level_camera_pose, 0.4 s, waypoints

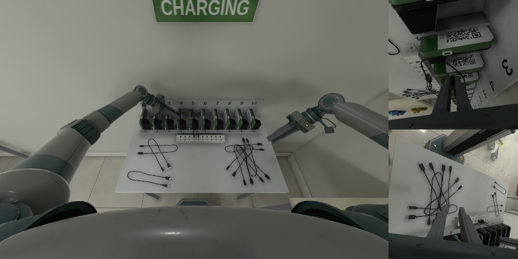R 397 582 330, -55 82 -15, -83 -56 0, 28. L -117 669 567, 71 70 1, 0 -2 100, 11. Base. Head 0 56. Camera 803, 0 83 56, 100 0 0
R599646333445582485417444500028 L471667392571570501500498600011 B500500500 E500500

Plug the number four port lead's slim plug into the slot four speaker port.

L471670392571570501500498600000 B501500500 E501497
